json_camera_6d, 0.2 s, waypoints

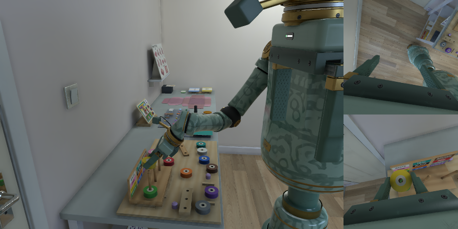R -82 170 877, -66 68 34, 15 -32 94, 52. L 155 15 293, 3 95 32, 1 -32 95, 110. Base. Camera 611, -3 -95 -31
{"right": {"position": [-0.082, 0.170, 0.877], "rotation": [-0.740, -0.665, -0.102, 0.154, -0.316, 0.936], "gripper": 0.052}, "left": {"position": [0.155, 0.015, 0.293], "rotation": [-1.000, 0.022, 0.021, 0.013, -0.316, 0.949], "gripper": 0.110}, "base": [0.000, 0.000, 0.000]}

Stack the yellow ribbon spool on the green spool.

{"right": {"position": [-0.083, 0.183, 0.881], "rotation": [-0.747, -0.657, -0.106, 0.145, -0.317, 0.937], "gripper": 0.043}, "left": {"position": [0.155, 0.015, 0.293], "rotation": [-1.000, 0.022, 0.021, 0.013, -0.316, 0.949], "gripper": 0.110}, "base": [0.000, 0.000, 0.000]}
